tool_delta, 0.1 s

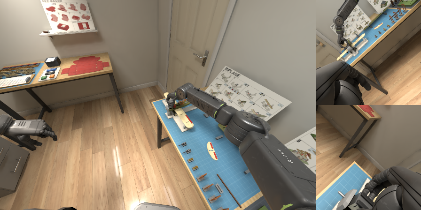R 85 529 539, -2 100 0, -42 -1 91, 18, tips 13 24 105, 20 55 105, 5 55 105, -9 36 47, -18 35 43. L -420 403 210, 0 100 0, -91 0 -41, 22, tips 12 -15 104, 13 -64 105, 5 -37 62, -8 -34 55, -18 -33 50. Base. Head 6 45. Camera 1446, 0 70 71, 100 0 0

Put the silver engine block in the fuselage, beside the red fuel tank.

R500500501500499500485t500509498i499495499m500495498r500499500l500500500 L500500500500500500501t500500500i500500500m500500500r500500500l500500499 B500500500
